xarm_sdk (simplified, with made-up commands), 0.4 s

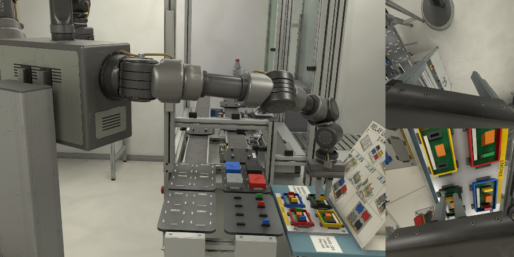R 540 -634 42, 0 0 -100, -50 87 0, 18. L 375 292 437, 0 0 -100, 0 100 0, 110. Base. Camera -732 -928 598, 82 51 -26, 54 -84 2
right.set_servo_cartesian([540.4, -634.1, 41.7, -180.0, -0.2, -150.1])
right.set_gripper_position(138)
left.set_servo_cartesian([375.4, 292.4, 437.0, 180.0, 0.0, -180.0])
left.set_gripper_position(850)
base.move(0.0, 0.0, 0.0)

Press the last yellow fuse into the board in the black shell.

right.set_servo_cartesian([539.6, -633.9, 28.0, -180.0, -0.2, -150.1])
right.set_gripper_position(0)
left.set_servo_cartesian([375.5, 292.4, 437.0, 180.0, 0.0, -180.0])
